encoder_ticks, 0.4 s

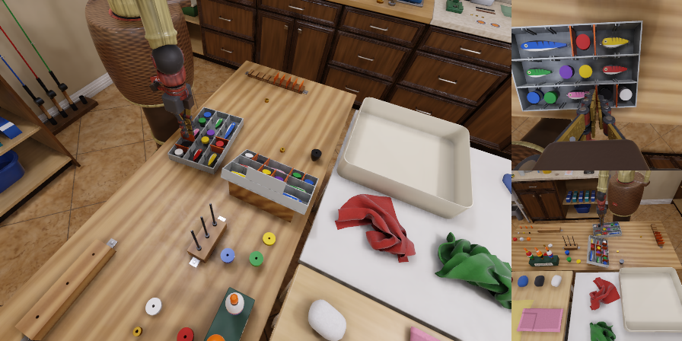R joints -3 21 50 96 0 13 -41, 473 26 67, 0 0 -100, 70 -71 0, 2. Torso joints 419. Base. Camera 1139 -46 707, -52 29 -81, 43 90 5
2011,2287,2622,3136,2044,2193,1584,2,419,0,0,2048

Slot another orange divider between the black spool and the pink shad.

2010,2304,2626,3124,2046,2184,1583,0,419,0,0,2048
